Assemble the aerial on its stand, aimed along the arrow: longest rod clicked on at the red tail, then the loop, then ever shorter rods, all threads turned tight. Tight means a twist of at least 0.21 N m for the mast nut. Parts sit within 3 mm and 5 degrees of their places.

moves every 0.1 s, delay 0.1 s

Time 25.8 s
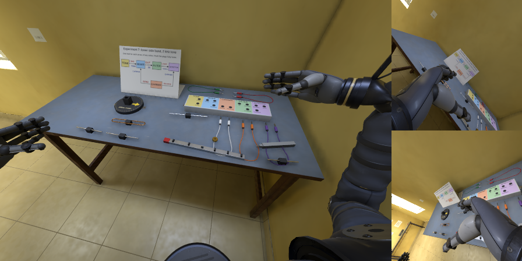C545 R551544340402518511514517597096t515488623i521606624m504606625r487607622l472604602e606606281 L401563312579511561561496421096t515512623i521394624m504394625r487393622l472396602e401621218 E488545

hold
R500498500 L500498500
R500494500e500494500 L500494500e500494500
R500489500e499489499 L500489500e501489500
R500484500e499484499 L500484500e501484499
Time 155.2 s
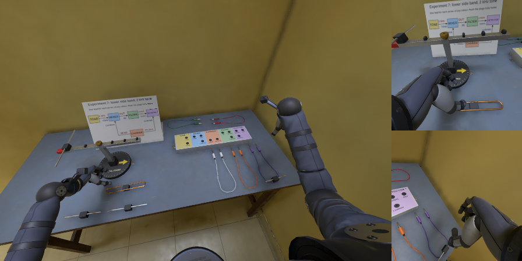C545 R597621371499600500579500561025t516519607i516574607m506544574r490541566l478539559e595611287 L397660329548586520545496411030t515484624i515422625m506456575r490460566l478461559e400620219 E488545

L520524490503515498500
L516517492502512499500
L511511494501509499500
L506506497501505499500
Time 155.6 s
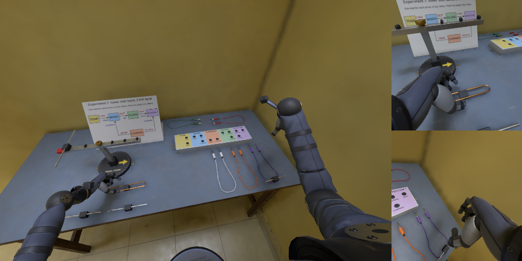C545 R597621371500600500579500561025t516519607i516574607m506544574r490541566l478539559e595611287 L405669325553584513526499403030t515484624i515422625m506456575r490460566l478461559e400619217 E488545

L502502499500502500500
hold
L500500500
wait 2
L502507503
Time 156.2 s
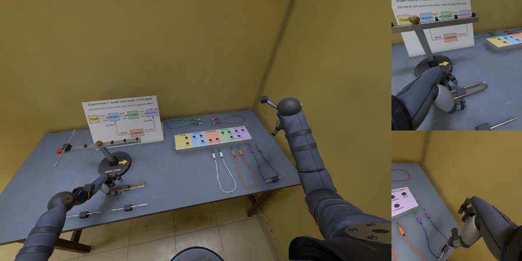C545 R597621371500600500579500561025t516519607i516574607m506544574r490541566l478539559e595611287 L407670324554584512522499403030t515484624i515422625m506456575r490460566l478461559e400619217 E488545

L504514506501501500500
L505517507
L504519506
L502518503
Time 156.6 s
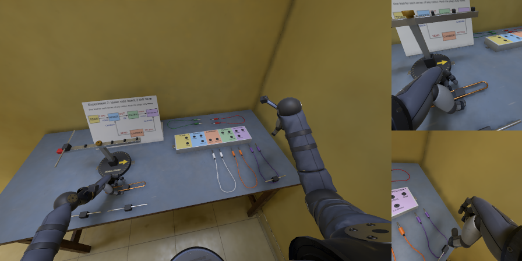C545 R597621371500600500579500561025t516519607i516574607m506544574r490541566l478539559e595611287 L408675326554583512521500402030t515484624i515422625m506456575r490460566l478461559e402621220 E488545

L501515500
L500509499
hold
hold
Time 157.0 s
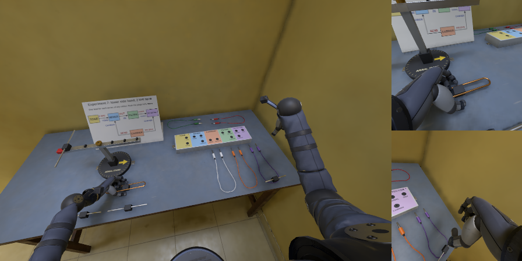C545 R597621371500600500579500561025t516519607i516574607m506544574r490541566l478539559e595611287 L408681327554583512522500402030t515484624i515422625m506456575r490460566l478461559e404622223 E488545

Lt500496500i500504500
Lt500495500
Li500504500
Lt500496500i500504500
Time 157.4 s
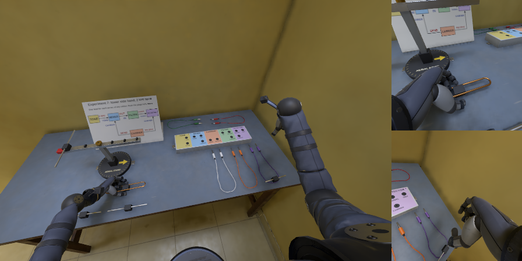C545 R597621371500600500579500561025t516519607i516574607m506544574r490541566l478539559e595611287 L408682327554583512522500402026t515481624i515425625m506456575r490460566l478461559e404622223 E488545

Lt500496500i500504500
Li500504500
Lt500496500i500504500
Lt500496500i499504500
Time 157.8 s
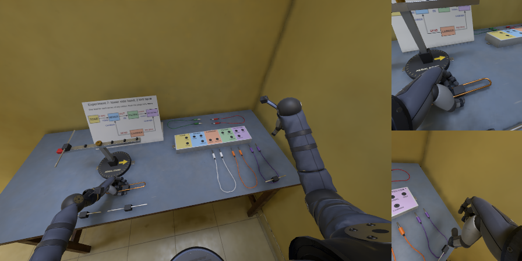C545 R597621371500600500579500561025t516519607i516574607m506544574r490541566l478539559e595611287 L408682327554583512522500402019t515477624i516429625m506456575r490460566l478461559e404622223 E488545

Lt500496500i499504500
Lt500496500i500504500
Lt500496500i500505500
Lt500496500
